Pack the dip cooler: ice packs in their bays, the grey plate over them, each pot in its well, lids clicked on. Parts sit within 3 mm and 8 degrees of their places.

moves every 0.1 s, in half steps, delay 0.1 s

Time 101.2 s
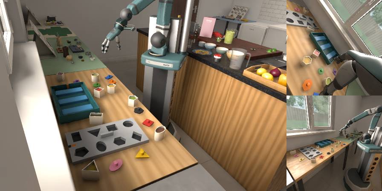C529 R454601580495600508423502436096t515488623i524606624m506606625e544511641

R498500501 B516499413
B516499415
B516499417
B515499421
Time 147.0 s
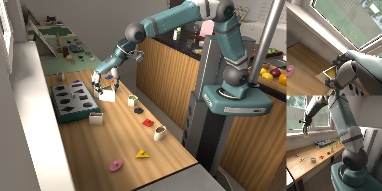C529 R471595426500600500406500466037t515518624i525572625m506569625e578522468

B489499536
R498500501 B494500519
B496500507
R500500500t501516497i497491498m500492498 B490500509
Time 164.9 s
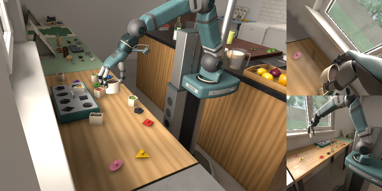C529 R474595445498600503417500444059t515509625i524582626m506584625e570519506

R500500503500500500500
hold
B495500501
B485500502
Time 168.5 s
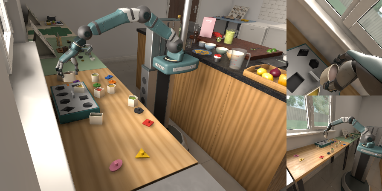C529 R404619513501600502414502449059t515509625i524582626m506584625e503544573

R446552496498504501500
R465550497
R480552497498502501500
R492548499
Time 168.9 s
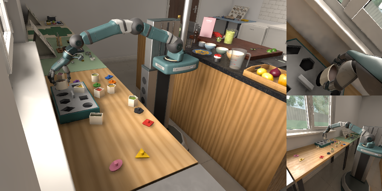C529 R394631512501600501413502451059t515509625i524582626m506584625e494561570

R497538500
R500522500
hold
hold
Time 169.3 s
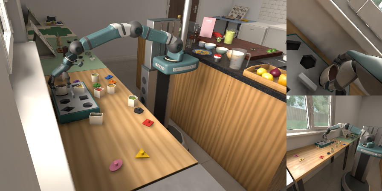C529 R393638512501600501412501452059t515509625i524582626m506584625e492565569

hold
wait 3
R498504501
R498512501
R498516501
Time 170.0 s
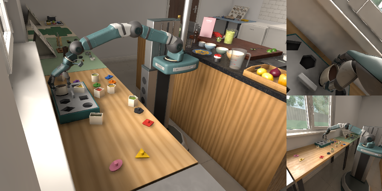C529 R393638512501600501412501452059t515509625i524582626m506584625e492566569

R501514502
R501516502
R500520500t500510499i498495499m501496500
R500512500
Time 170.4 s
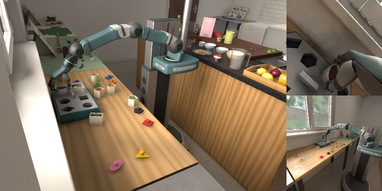C529 R393641512501600501412501452059t516509625i524582626m506584625e492567569

hold
hold
hold
Rt500507500i500496500m500497500
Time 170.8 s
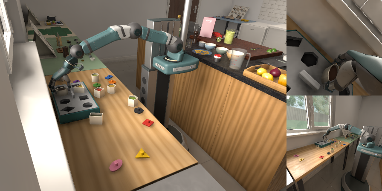C529 R393643512501600501412501452059t515509624i523583625m506584625e491567569

Rt500502500i500499500m500499500
Rt500499500i500501500m500501500
Rt500497500i499503500m500503500
Rt500495500i499505500m500505500
R500500500t500494500i500508500m500506500
Rt500496500i501505500
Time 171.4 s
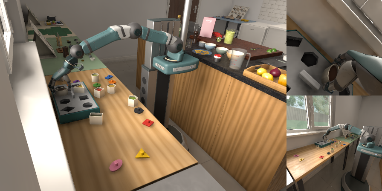C529 R393643512501600501412501452065t515506625i523586625m506587625e491567569

Rt500499500
hold
hold
R500496500
R500480500
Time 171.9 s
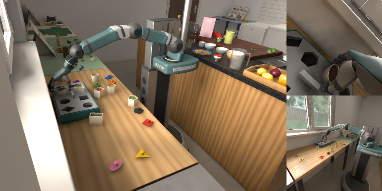C529 R393643512501600501412501452073t515503625i524591625m506591625e491568569

R505460504
R531450517503496500500
R560452532507490502500t500505500i500495500m500495500
R582468545508488504500
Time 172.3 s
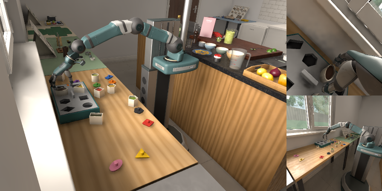C529 R397635514500600502413501450073t515503625i524591625m506591625e494560570

R594486551509486506500m500495500
R596498553509486506500t500503500i500498500m500499500
R597500554509486506500t500507500i500496500m500497499
R600500555509486506500t500501500i500498500m500498500
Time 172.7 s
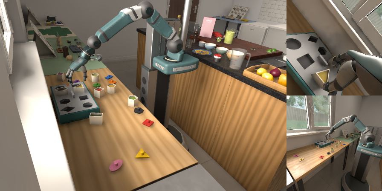C529 R416632525494600507419500442063t515508625i524586625m506586625e507538577

R600500555509486506500i500501500m501500500
R598502553509486506500i500502500m500501500
R596502553508486504500m500501500
R597504554508486504500
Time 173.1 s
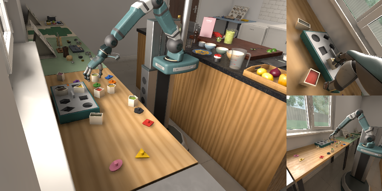C529 R437632536488599512425499433061t515509625i524585625m507585625e520525584

R596510553509486506500
R585530549506488505500
R566548538505492504500
R539552521
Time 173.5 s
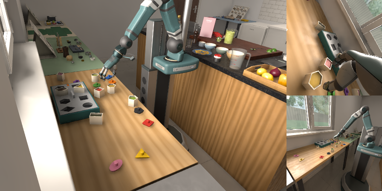C529 R456636547482597516432499427062t515509625i524585625m507585625e532517590

R513546508502498499500
R501528502
hold
R500500500
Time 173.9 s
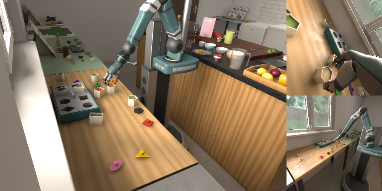C529 R459644549482597517433500426062t515509625i524585625m507585625e529519589

hold
hold
hold
hold
R498516501
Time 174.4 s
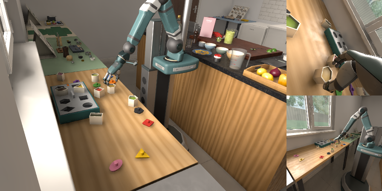C529 R459644549482597517433500426062t515509625i524585625m507585625e529519589

R497534500t500505500i500494500m500495500
R497540500500500500500
R500536500i500495500m500495500
R500520500t500504500i500495500m500495500
